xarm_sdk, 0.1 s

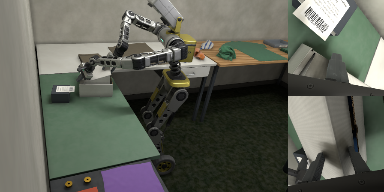R 497 33 155, 49 1 -87, -87 -2 -49, 53. L 697 102 110, 51 -29 -81, 36 -79 50, 0. Base. Camera 647 1633 895, -23 -83 -50, -97 20 11
right.set_servo_cartesian([497.0, 33.1, 155.2, -150.9, -0.1, -88.8])
right.set_gripper_position(407)
left.set_servo_cartesian([696.6, 102.2, 109.7, 148.2, -17.2, 34.9])
left.set_gripper_position(0)
base.move(0.0, 0.0, 0.0)

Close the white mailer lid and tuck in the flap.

right.set_servo_cartesian([498.8, 33.2, 153.2, -150.9, 0.1, -88.8])
right.set_gripper_position(404)
left.set_servo_cartesian([693.8, 101.7, 103.9, 148.9, -16.6, 34.5])
left.set_gripper_position(1)
